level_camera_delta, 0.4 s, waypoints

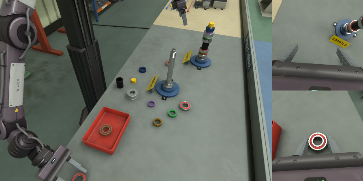R -206 638 213, 71 64 -28, -36 0 -93, 50. L 273 456 1053, 34 94 1, 2 0 -100, 110. Base. Camera 1477, -1 71 70, 100 1 0

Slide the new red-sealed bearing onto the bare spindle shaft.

R510470514500493500490 L500500500500500500500 B500500500
